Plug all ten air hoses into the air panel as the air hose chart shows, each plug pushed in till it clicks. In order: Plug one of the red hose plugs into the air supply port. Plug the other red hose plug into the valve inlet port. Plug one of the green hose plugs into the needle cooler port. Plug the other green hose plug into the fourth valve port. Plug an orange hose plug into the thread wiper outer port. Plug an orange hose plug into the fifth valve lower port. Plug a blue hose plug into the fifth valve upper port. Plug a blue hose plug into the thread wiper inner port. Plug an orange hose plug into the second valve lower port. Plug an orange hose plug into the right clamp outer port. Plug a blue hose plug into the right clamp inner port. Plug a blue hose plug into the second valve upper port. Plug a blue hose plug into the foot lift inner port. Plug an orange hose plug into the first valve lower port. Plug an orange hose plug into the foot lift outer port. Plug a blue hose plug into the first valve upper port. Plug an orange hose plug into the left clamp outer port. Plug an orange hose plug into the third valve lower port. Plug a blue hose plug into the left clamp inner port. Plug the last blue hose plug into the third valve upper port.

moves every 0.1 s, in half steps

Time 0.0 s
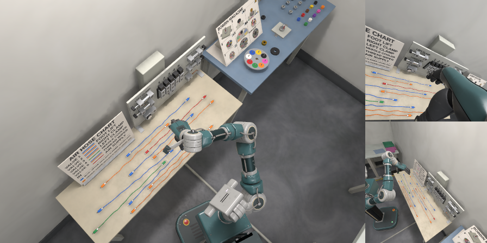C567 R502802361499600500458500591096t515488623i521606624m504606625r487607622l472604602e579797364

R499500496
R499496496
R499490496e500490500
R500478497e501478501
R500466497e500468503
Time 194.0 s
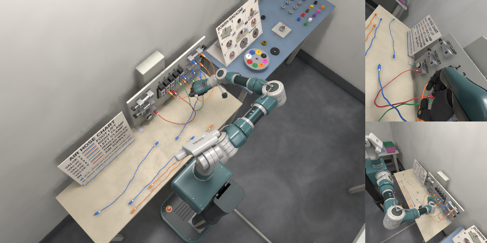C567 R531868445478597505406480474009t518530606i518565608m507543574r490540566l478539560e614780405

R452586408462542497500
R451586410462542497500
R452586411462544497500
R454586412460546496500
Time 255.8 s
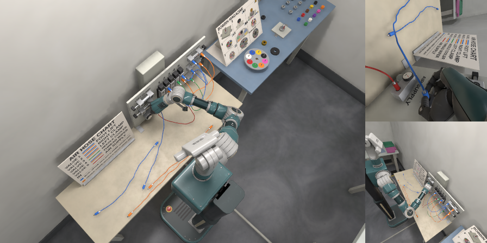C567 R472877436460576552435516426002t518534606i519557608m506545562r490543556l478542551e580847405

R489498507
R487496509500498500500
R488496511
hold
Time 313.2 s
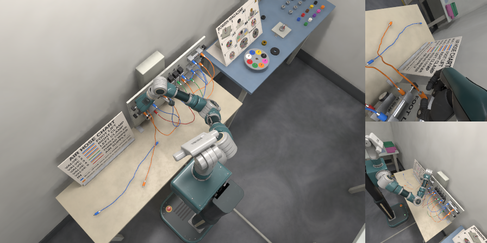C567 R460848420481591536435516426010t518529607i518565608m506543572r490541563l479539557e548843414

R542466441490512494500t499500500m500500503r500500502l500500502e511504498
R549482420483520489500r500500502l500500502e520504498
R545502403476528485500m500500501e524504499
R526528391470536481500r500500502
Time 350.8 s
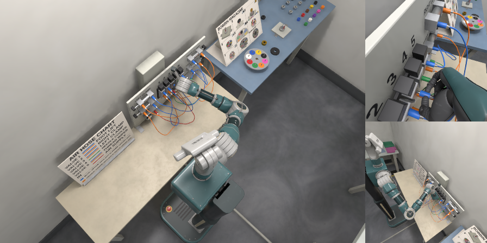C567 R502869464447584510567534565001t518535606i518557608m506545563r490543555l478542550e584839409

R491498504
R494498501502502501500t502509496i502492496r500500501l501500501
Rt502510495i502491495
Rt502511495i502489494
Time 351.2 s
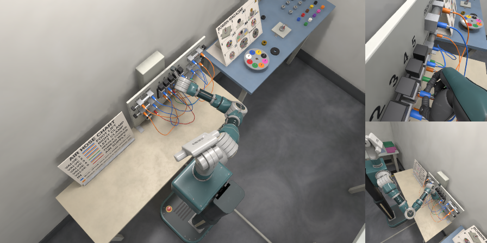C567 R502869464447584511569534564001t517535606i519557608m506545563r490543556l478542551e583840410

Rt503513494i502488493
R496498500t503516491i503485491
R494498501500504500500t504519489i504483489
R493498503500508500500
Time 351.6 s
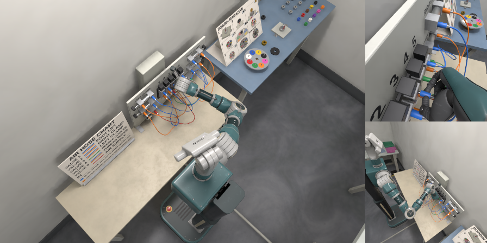C567 R502869464448584511569534564001t517535606i518557608m506545563r490543556l478542551e582840410

R490498505502510501500i504482488
R487498509500510500500
R485498512500508500500
R485498512500506500500
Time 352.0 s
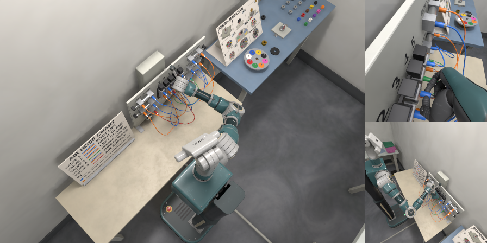C567 R501869465448584515573534559001t516535606i518557608m506545563r490543556l478542551e579841410

R489498510500504500500
hold
hold
hold
R491498506502498501500t503510495i502490495
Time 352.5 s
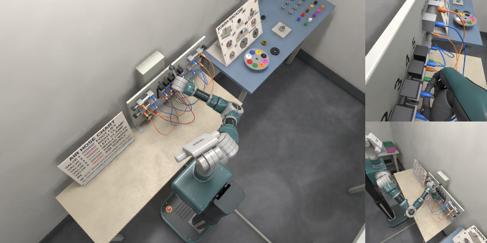C567 R500869465449585515574534558001t516536606i518557608m506545563r490543556l478542551e578842410

R494498506502496501500t501500500i500499500
R498500503502492501500t500499500i500501500
R500500500503490502500t501498500i500502500
R503500495502490504500t501497501i500502500
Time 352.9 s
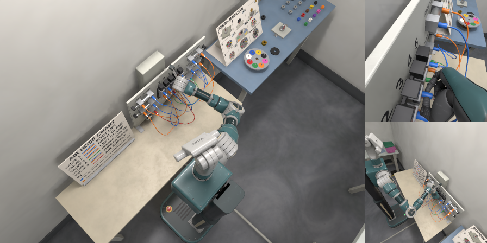C567 R500869466447584514571534562003t515534606i518559608m506545563r490543556l478542551e580841410

R504498493501492503500t500496502i499502500
R507492493t500491501i499510499m500499504r500498503l501498502
R510488492t500491500i498510500m500499506r500499503l500499503
R519478488t501494499i499508500r500498507l501498506
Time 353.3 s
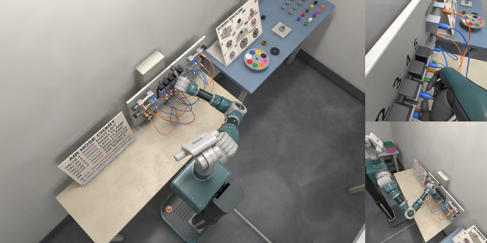C567 R501868465446583512568535564015t516526607i517567607m506544566r490542558l479540553e583840409

R531468482m500500506e536476499
R552458474500498500500t501500500m500500506r500500504l500499502e561462494
R570456468499496502500r500500502l500500502e583450484
R584462468498496503500r500500502e595450470
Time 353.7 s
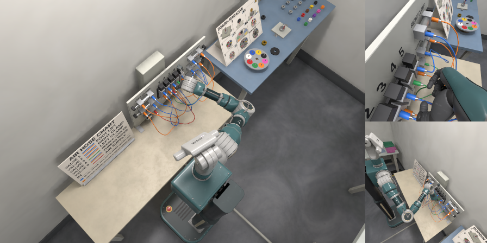C567 R511861461445583512568536565018t517524606i517570608m506544573r490541564l478539557e594833408

R589468471497494505500m500500501e589470450
R599478475l500500501e578498429
R615490483499498502500r500499501
R629500491500502500500l501500501
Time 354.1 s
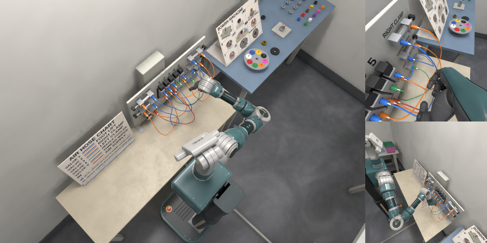C567 R532856457443581509565538566018t517524607i517570608m506544574r490541565l478539559e611831395

R631504495502504497500l501500501
R613502493503506495500
R583500493503504495500
R549500493502504494500
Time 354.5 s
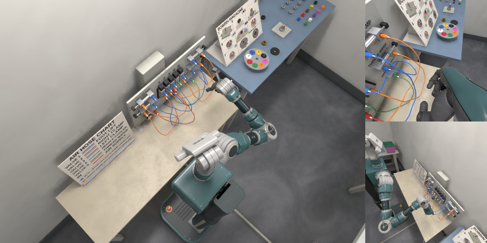C567 R555856456444582512567536565018t517524607i517570608m506544574r490540566l479539560e618838377

R521500497
hold
R498500499500500500500
R498500499
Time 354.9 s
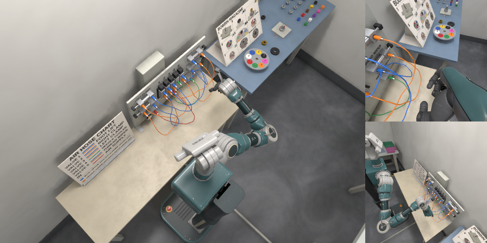C567 R558857456446583512568535564018t517524607i517570608m506544574r490540566l479539560e618838376

hold
hold
hold
hold
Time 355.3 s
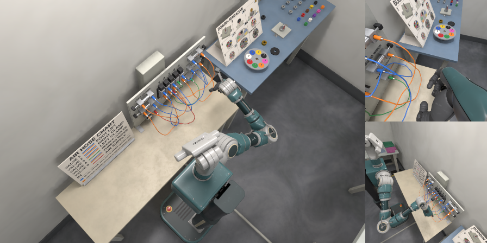C567 R558857456446583512568535564018t517524607i517570608m506544574r490540566l479539560e618838376

hold
hold
hold
hold
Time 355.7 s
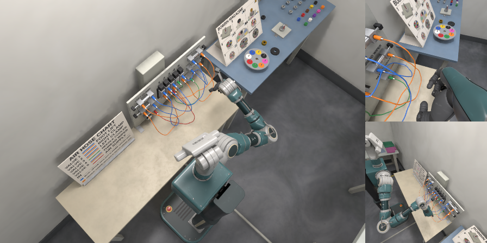C567 R558857456446583512568535564018t517524607i517570608m506544574r490540566l479539560e618838376

done
